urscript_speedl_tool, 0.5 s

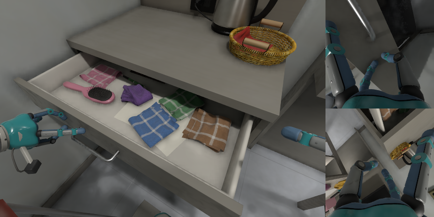R 251 171 84, 24 61 75, 18 -79 58, 16, tips 0 -15 123, 96 0 109, 0 15 123, -96 0 108. L -284 358 260, 43 56 70, -6 80 -60, 14, tips 0 14 123, 96 0 109, 0 -14 123, -96 0 109. Base. Head 31 49. Camera 408, 0 75 66, 100 0 0

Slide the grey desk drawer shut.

speedl(in_tool([0.000, 0.000, 0.000, 0.00, 0.00, 0.00]), a=5) # right
rq_move(222) # right
set_thumb([0.000, 0.000, 0.000]) # right
set_index([0.000, 0.000, 0.000]) # right
set_middle([0.000, 0.000, 0.000]) # right
set_ring([0.000, 0.000, 0.000]) # right
speedl(in_tool([0.008, -0.027, 0.046, 0.07, 0.02, 0.01]), a=5) # left
rq_move(211) # left
set_thumb([0.000, 0.000, 0.000]) # left
set_index([0.000, 0.000, 0.000]) # left
set_middle([0.000, -0.002, 0.001]) # left
set_ring([0.000, 0.000, 0.000]) # left
set_base([0.000, 0.000, 0.000])
set_head([0.00, 0.00])
